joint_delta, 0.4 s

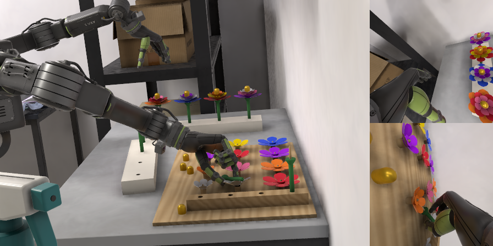R joints 69 93 -100 109 8 -57 60, 395 -621 31, 0 -67 -74, 96 -19 18, 10, tips 15 29 124, 15 65 126, 6 43 74, -10 40 66, -21 39 59. L joints 98 12 -81 64 -117 80 -128, 646 37 236, 0 0 -100, -100 0 0, 96, tips 15 12 123, 21 -106 124, 4 -106 125, -13 -107 122, -28 -104 102. Torso joints 379. Base. Camera -398 -1589 482, 56 79 -24, 80 -59 -10

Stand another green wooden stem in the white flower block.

R500500500501500500500491t500505500i501492500m500500500r500500499l500500500
